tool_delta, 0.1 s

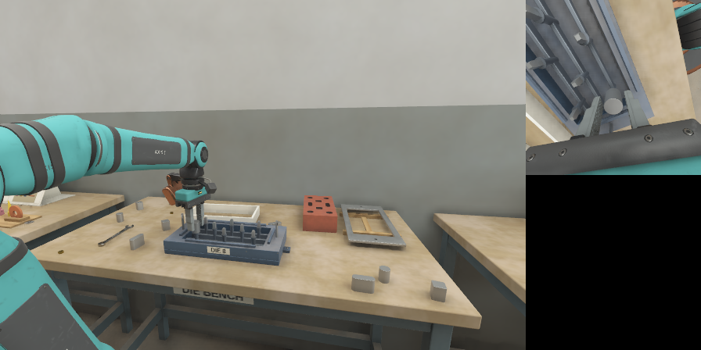R -216 325 762, 0 100 0, -42 0 -91, 35. Camera 408, 0 21 98, 100 1 0

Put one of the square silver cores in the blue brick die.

R499499482500500501500
